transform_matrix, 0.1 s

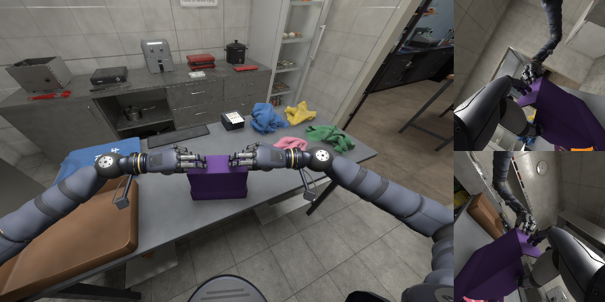R 450 -75 1037, 40 65 -64, -18 75 64, 74, tips 14 2 124, 23 90 126, 6 91 125, -10 40 66, -21 39 60. L 453 80 1036, 37 -67 -65, 22 74 -64, 74, tips 14 -2 124, 24 -91 126, 6 -91 125, -10 -40 66, -22 -39 59. Base. Camera 131 -5 1417, 72 -5 -70, -7 -100 0
right matrix: -0.897 -0.184 0.402 0.450 0.139 0.747 0.650 -0.075 -0.420 0.639 -0.644 1.037; gripper: 0.074; thumb: 0.014 0.002 0.124; index: 0.023 0.090 0.126; middle: 0.006 0.091 0.125; ring: -0.010 0.040 0.066; little: -0.021 0.039 0.060
left matrix: -0.903 0.224 0.368 0.453 -0.089 0.739 -0.668 0.080 -0.421 -0.636 -0.647 1.036; gripper: 0.074; thumb: 0.014 -0.002 0.124; index: 0.024 -0.091 0.126; middle: 0.006 -0.091 0.125; ring: -0.010 -0.040 0.066; little: -0.022 -0.039 0.059
base: 0.000 0.000 0.000

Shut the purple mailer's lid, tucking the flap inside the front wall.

right matrix: -0.912 -0.116 0.393 0.465 0.153 0.792 0.591 -0.070 -0.380 0.600 -0.704 1.032; gripper: 0.072; thumb: 0.015 0.003 0.124; index: 0.023 0.091 0.126
left matrix: -0.917 0.155 0.367 0.468 -0.111 0.785 -0.609 0.071 -0.382 -0.600 -0.703 1.031; gripper: 0.073; thumb: 0.015 -0.003 0.124; middle: 0.006 -0.090 0.125; ring: -0.010 -0.041 0.066
